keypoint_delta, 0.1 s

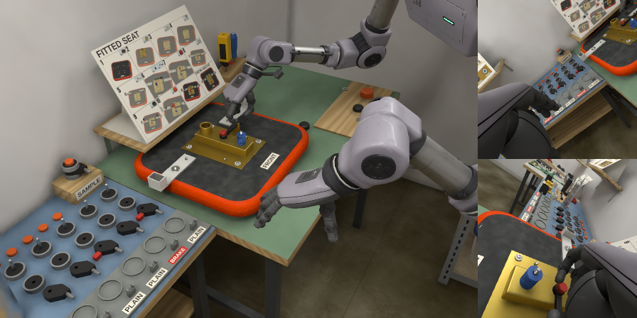R -19 755 1156, -2 100 -2, -76 -3 -65, 20, tips 15 22 108, 23 71 110, 5 43 74, -11 40 66, -27 38 59. L 89 568 535, -4 100 -7, 87 0 -49, 96, tips 15 12 123, 26 -105 124, 5 -106 125, -16 -106 122, -40 -102 103. Base. Camera 893, -2 62 79, 100 3 0

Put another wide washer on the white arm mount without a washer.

R534508526500500501503500497t500500500i500500500m500500500r500500500l500500500 L500500500500500501500501500t500500500i500500500m500500500l500500500 B500500500
